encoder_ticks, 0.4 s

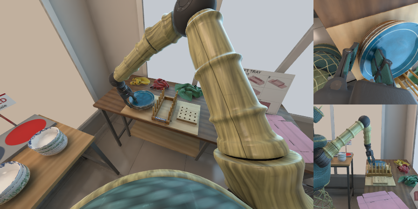R joints 127 0 40 95 -59 -58 40, 751 57 75, 13 -25 -96, 46 -84 28, 45. Torso joints 557. Base. Head -11 43. Camera 133 -16 610, 72 -14 -68, -19 -98 0
3496,2043,2501,3128,1373,1391,2502,45,557,0,0,2048,1924,2537

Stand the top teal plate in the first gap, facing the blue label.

3516,1954,2470,3125,1349,1366,2565,36,556,0,0,2048,1924,2537
